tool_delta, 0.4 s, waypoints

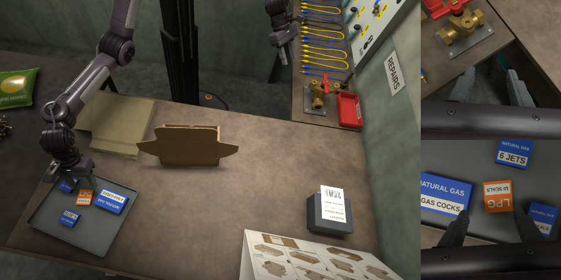R -406 785 253, 0 95 -32, -100 1 3, 62. L 339 672 754, 40 79 -47, -76 0 -65, 44. Base. Camera 857, 3 87 48, 100 -3 0

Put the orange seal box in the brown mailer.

R508512506498499500500 L500499500500500500500 B500500500
